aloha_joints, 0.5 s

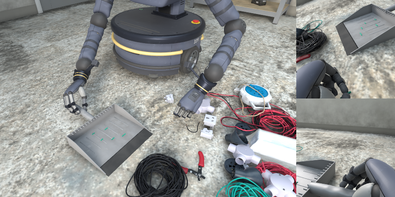R joints 30 0 -45 50 18 -6 44, 636 80 52, 25 63 -73, 94 1 33, 18, tips 15 29 125, 21 64 126, 4 61 125, -12 58 122, -28 60 109. L joints -25 36 13 96 -113 43 169, 380 397 34, 2 -35 -94, -100 -5 0, 0, tips 18 -38 106, 19 -52 107, 6 -44 68, -10 -41 60, -22 -40 55. Torso joints 40. Camera 973 707 628, -62 -49 -62, -63 78 1
[-0.440, 0.629, 0.231, 1.680, -1.980, 0.757, 2.942, 0.00, 0.018, -0.038, 0.106, 0.019, -0.052, 0.107, 0.006, -0.044, 0.068, -0.010, -0.041, 0.060, -0.022, -0.040, 0.055, 0.523, 0.008, -0.789, 0.868, 0.320, -0.098, 0.771, 0.19, 0.015, 0.029, 0.125, 0.021, 0.064, 0.126, 0.004, 0.061, 0.125, -0.012, 0.058, 0.122, -0.028, 0.060, 0.109, 0.040]

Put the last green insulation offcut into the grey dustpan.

[-0.243, 0.650, 0.139, 1.651, -1.894, 0.851, 2.926, 0.00, 0.018, -0.040, 0.105, 0.019, -0.050, 0.106, 0.006, -0.044, 0.068, -0.010, -0.041, 0.060, -0.021, -0.041, 0.054, 0.521, 0.006, -0.785, 0.867, 0.316, -0.097, 0.769, 0.04, 0.015, 0.045, 0.120, 0.021, 0.053, 0.122, 0.004, 0.057, 0.124, -0.013, 0.054, 0.120, -0.028, 0.060, 0.109, 0.040]
